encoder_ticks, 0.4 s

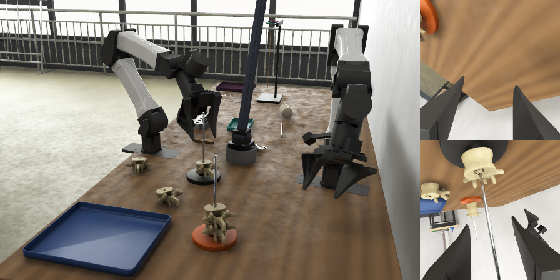R joints 76 -39 145 20 112 16, 178 -49 131, 55 64 -54, -75 66 1, 64. L joints -13 -18 125 45 80 25, 331 313 110, 49 -6 -87, -49 81 -33, 75. Camera 1216 448 538, -85 -39 -34, -42 91 1
2913,1600,3693,2280,3325,2226,64,1904,1847,3473,2556,2963,2333,75

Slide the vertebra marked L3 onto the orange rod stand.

2958,1551,3846,2185,3361,2251,64,1904,1847,3473,2556,2963,2333,75
